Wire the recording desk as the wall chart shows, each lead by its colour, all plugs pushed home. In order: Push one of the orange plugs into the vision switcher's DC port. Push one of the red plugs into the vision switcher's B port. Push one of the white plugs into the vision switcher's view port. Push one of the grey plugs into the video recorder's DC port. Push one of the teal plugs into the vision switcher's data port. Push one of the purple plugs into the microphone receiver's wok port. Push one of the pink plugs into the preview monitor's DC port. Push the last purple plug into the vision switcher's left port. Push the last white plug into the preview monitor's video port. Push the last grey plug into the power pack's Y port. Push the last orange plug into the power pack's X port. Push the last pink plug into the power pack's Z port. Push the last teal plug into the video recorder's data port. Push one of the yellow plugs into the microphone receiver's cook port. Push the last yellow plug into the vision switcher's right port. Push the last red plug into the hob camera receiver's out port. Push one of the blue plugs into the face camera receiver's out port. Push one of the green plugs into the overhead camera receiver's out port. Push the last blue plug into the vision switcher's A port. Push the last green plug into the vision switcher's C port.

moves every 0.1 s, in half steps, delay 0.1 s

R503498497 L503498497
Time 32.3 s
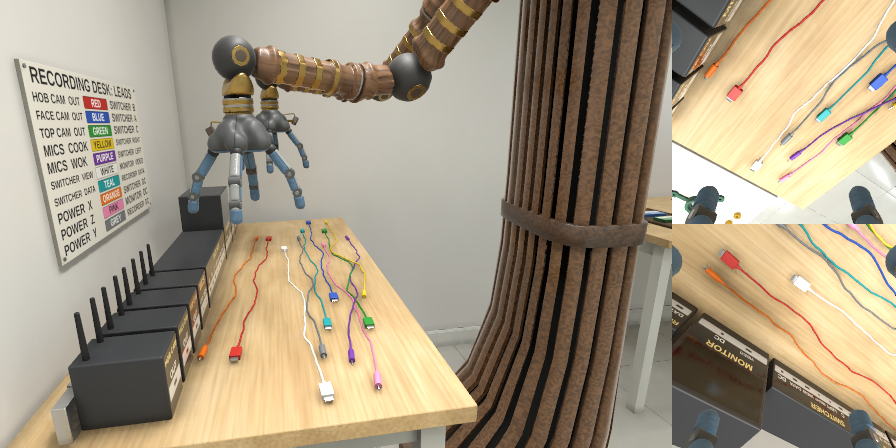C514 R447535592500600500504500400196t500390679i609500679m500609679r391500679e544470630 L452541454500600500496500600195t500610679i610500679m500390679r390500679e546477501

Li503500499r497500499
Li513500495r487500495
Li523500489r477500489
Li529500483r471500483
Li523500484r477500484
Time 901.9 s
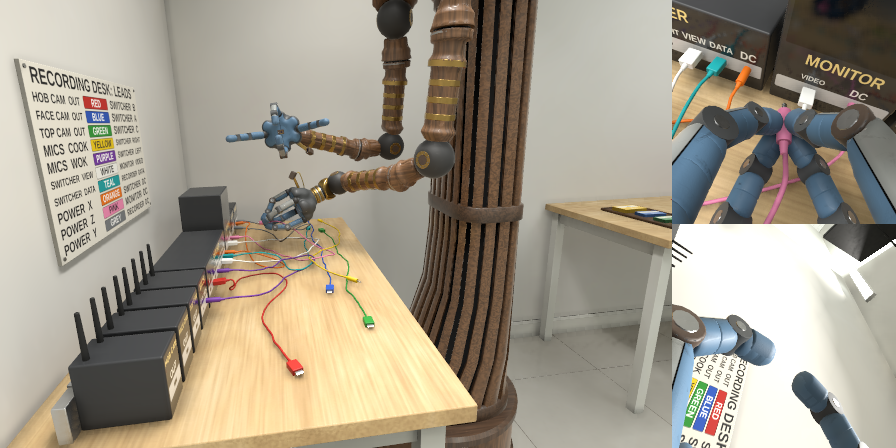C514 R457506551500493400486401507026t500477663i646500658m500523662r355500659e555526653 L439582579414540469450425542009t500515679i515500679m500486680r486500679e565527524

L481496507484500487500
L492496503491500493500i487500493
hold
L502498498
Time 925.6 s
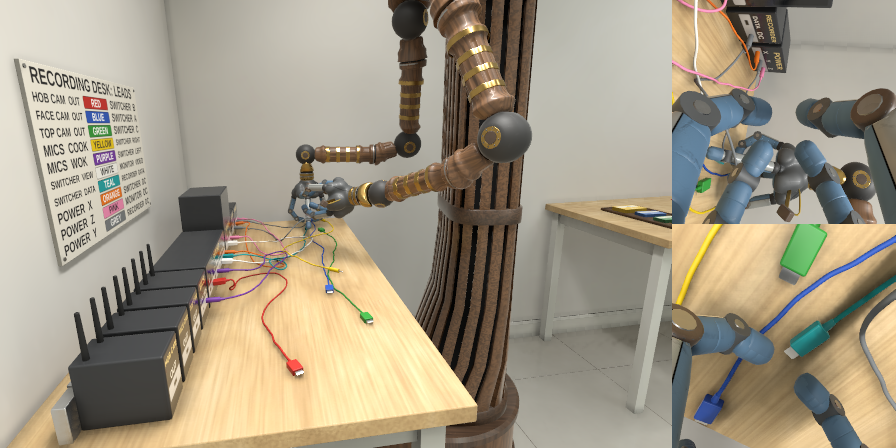C514 R469602661500600500400500495031t500476663i646500658m500526663r358500661e573526660 L476566584418516556451431447035t500527679i527500679m500473679r473500679e591512470

R494474504500510500500t500502499i499500501m500495499r498500498
R498486502t500503498i494500505m500493497r505500504
R500496500500502500500t500499501i501500499m500500501r498500499
hold
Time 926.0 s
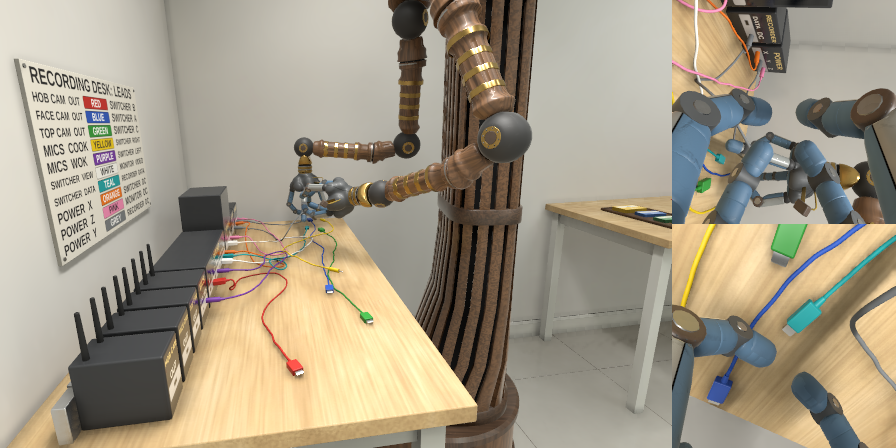C514 R468596662500600500400500502021t500479661i642500661m500520660r358500661e572526658 L476566584418516556451431447035t500527679i527500679m500473679r473500679e591512470

Rt500497502
hold
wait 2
R502498502
hold
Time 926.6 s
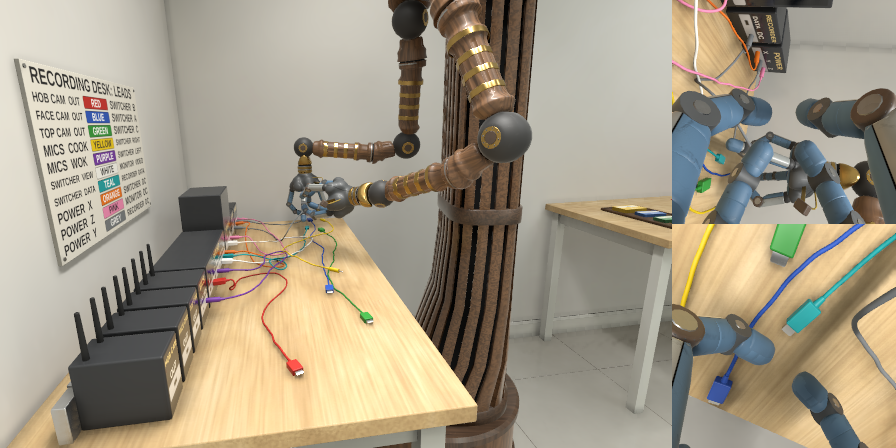C514 R467596662500600500400500503028t500476663i646500658m500523663r354500658e572526658 L476566584418516556451431447035t500527679i527500679m500473679r473500679e591512470

hold
hold
R484502503
R466506506
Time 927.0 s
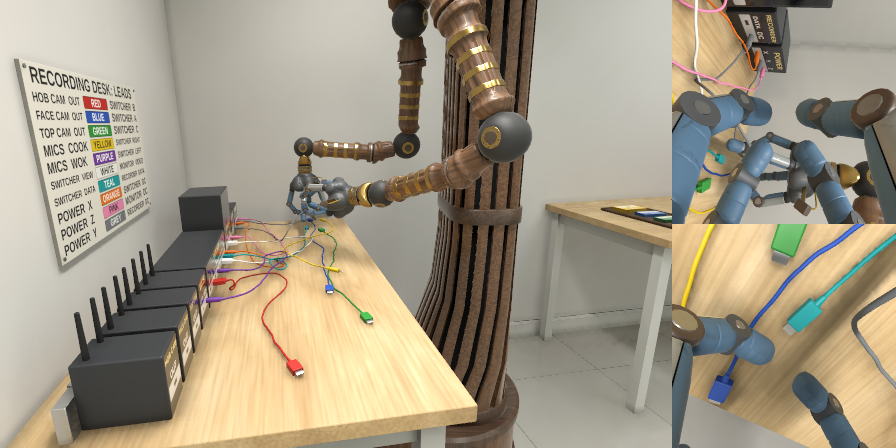C514 R467596662500600500400500502028t500476663i646500658m500523663r354500658e572526658 L476566584418516556451431447035t500527679i527500679m500473679r473500679e591512470

R460508505
R460506507502500500500
R463502513508500501500
R467496518514500501500
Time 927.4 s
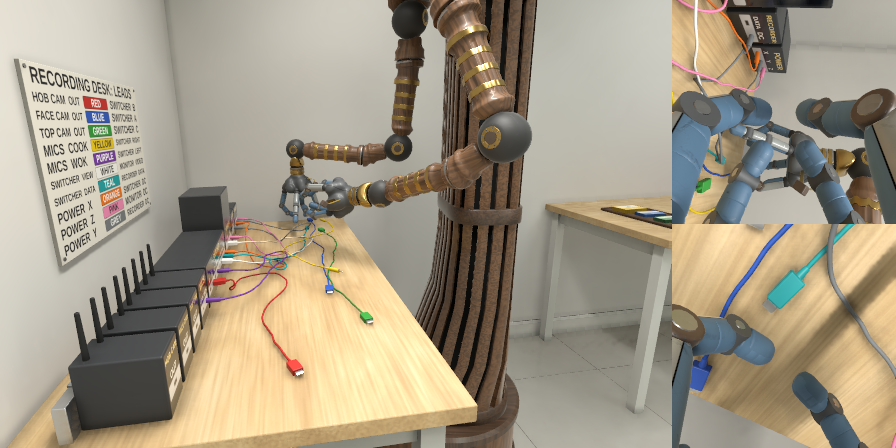C514 R458598664500600500400500502028t500476663i646500657m500523663r354500658e561527643 L476566584418516556451431447035t500527679i527500679m500473679r473500679e592512470

R470494526518500501500e454492437
R472492528520500501500
R478488530522500499500
R484486531522500499500
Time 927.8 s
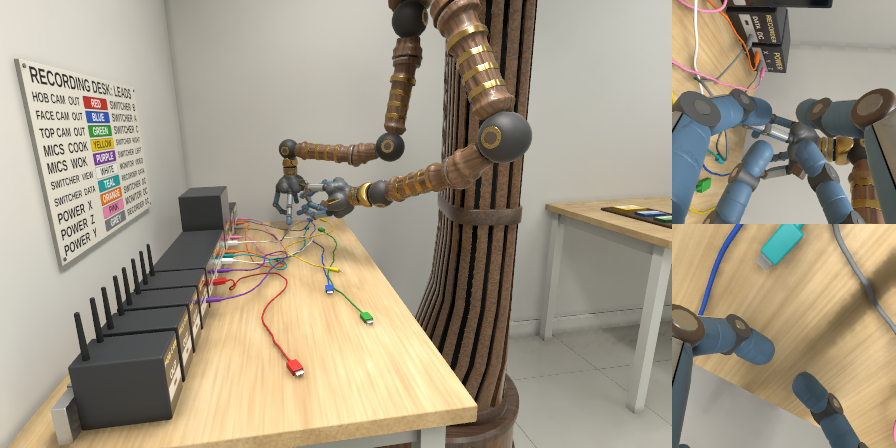C514 R452597670500599512400500502028t500476663i646500657m500524663r354500658e551526630 L476566584418516556451431447035t500527679i527500679m500473679r473500679e592512470

R489490519514500501500
hold
hold
hold
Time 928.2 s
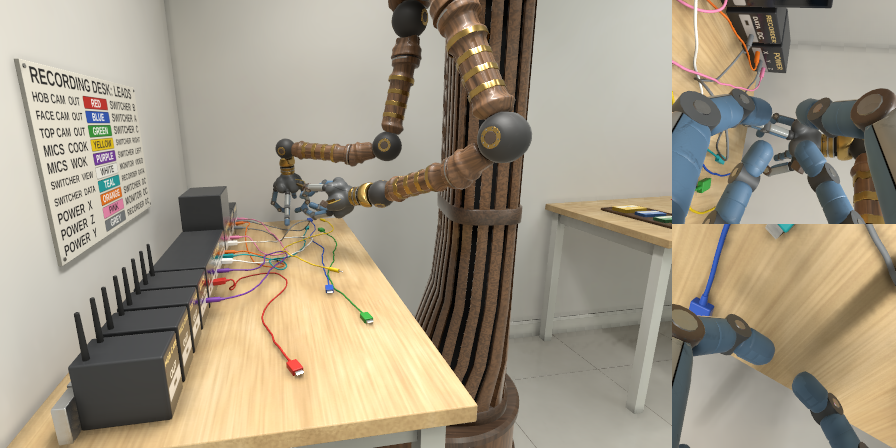C514 R450596674501598519400500502028t500476663i646500657m500524663r354500658e548525627 L476566584418516556451431447035t500527679i527500679m500473679r473500679e591512470

R515500491496496500500
R531500482490492501500
R544498475486488499500
R552496470482484499500
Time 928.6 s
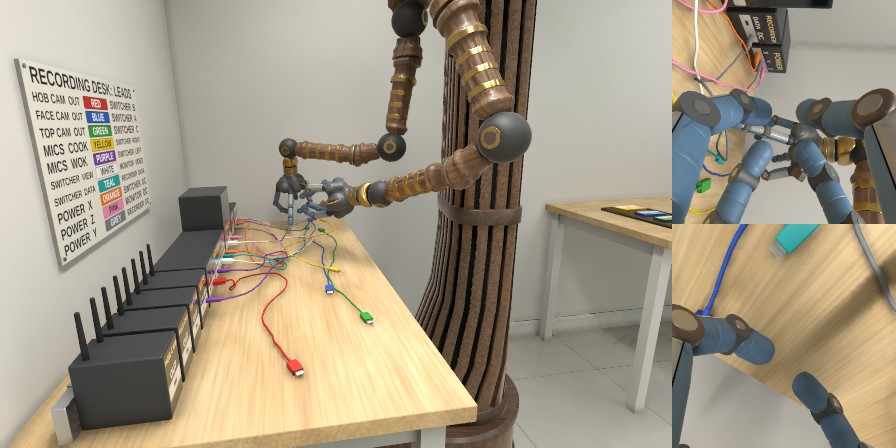C514 R454596671500599515400500498028t500476663i646500657m500524663r354500658e553526632 L476566584418516556451431447035t500527679i527500679m500473679r473500679e591512470

R556496468480482499500
R554498468480482497500
R540504475484488497500
R523508484490492499500
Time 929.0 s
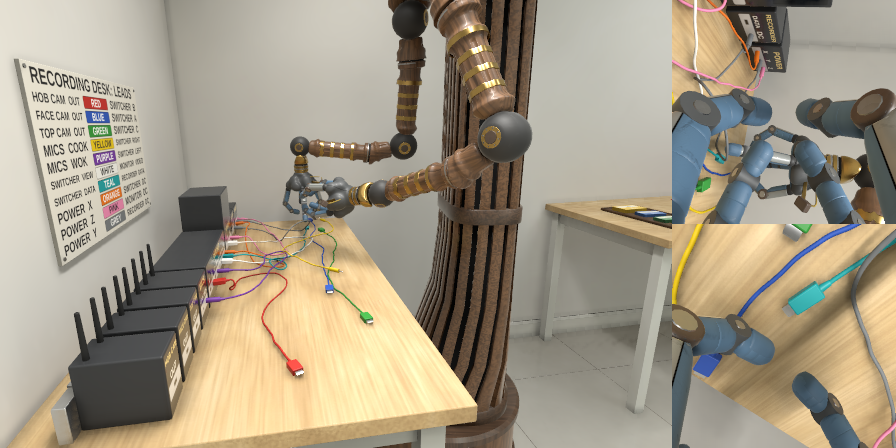C514 R465596663500600503401500485028t500476663i646500657m500524663r354500658e569526656 L476566584418516556451431447035t500527679i527500679m500473679r473500679e591512470

R512506493
hold
hold
R502498500
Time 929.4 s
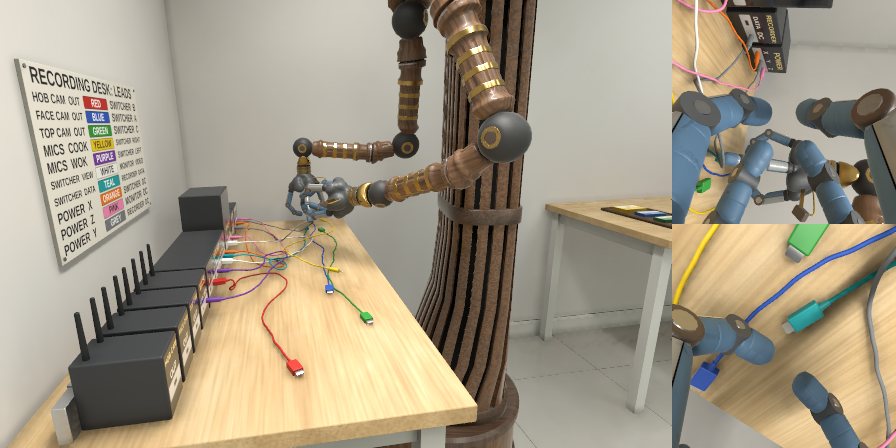C514 R466597662500600501401500483028t500476663i646500657m500524663r354500658e571526658 L476566584418516556451431447035t500527679i527500679m500473679r473500679e591512470

R502500498
R503512492498502500500t500501500m500499500
R503526486
R505538482
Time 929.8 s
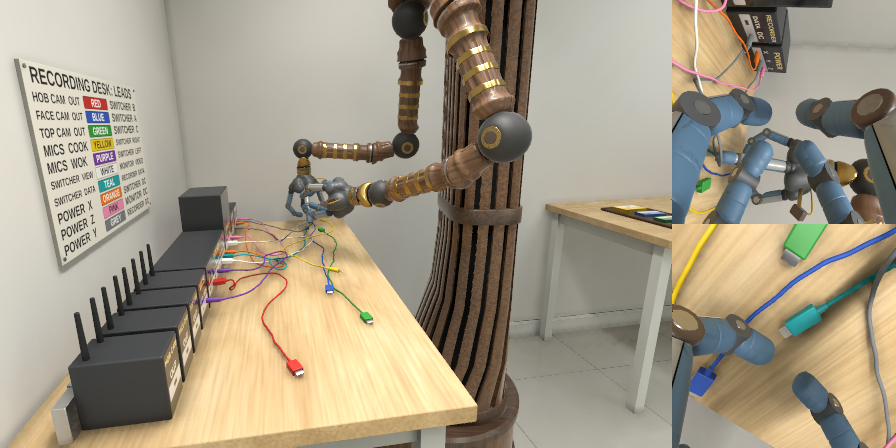C514 R467599661500600500401500484027t500477663i646500657m500523663r354500658e571526658 L476566584418516556451431447035t500527679i527500679m500473679r473500679e591512470

R505544480500502500500
R505538488
R504528494
R502520500
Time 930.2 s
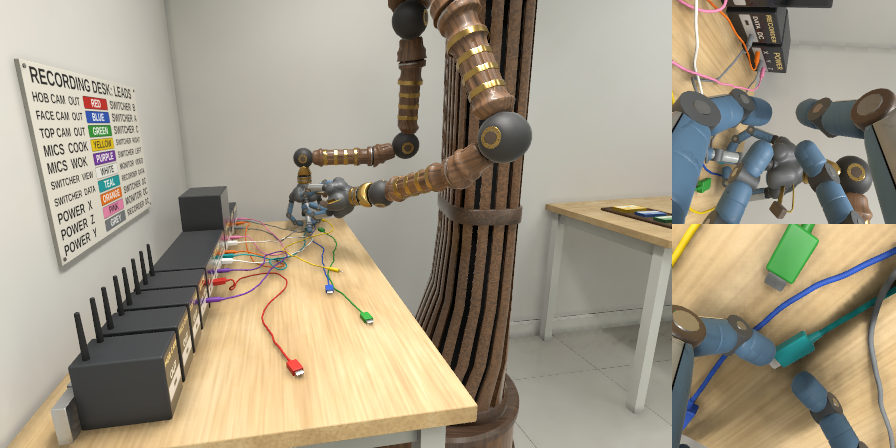C514 R467608657500600500401500485026t500477663i646500657m500523663r354500658e571526657 L476566584418516556451431447035t500527679i527500679m500473679r473500679e591512470

R502516500
hold
hold
Rt500504501m500496501
hold
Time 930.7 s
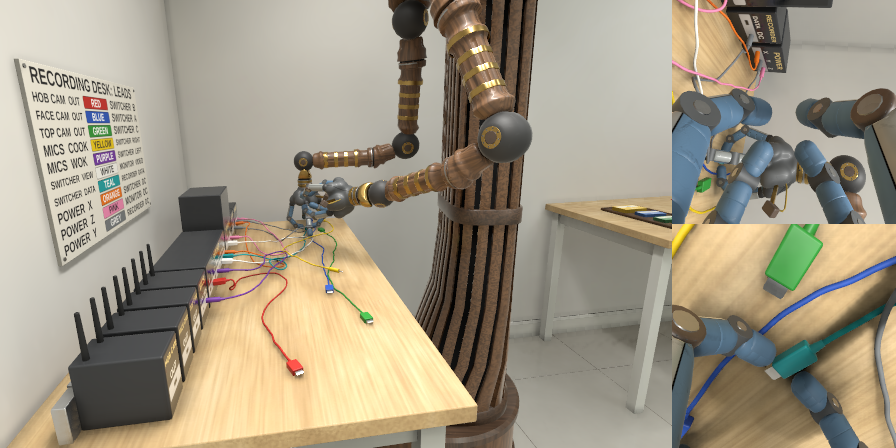C514 R467610657500600500401500485025t500478662i646500657m500522662r354500658e570526656 L476566584418516556451431447035t500527679i527500679m500473679r473500679e591512470

Rt500504500m500496500
Rt500505500m500495500
Rt500505500m500495500
Rt500499500m500500501
